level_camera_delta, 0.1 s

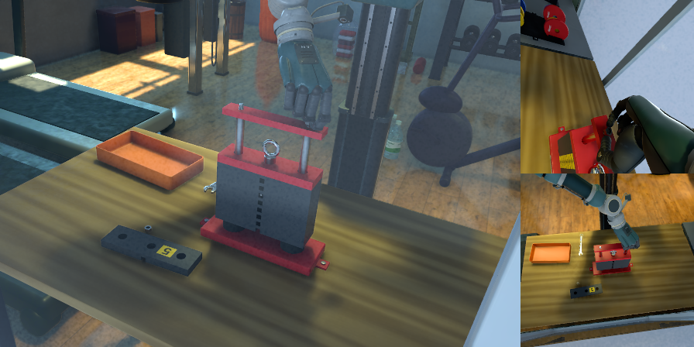R 104 319 734, -1 100 0, 33 0 -95, 7, tips 17 32 105, 19 63 108, 7 45 63, -10 43 56, -22 42 51. Base. Camera 1395, 4 49 87, 100 -7 0

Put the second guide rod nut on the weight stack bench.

R501499499500495500501t500499501i499501500m500499506r500499504l501498505 B500500500
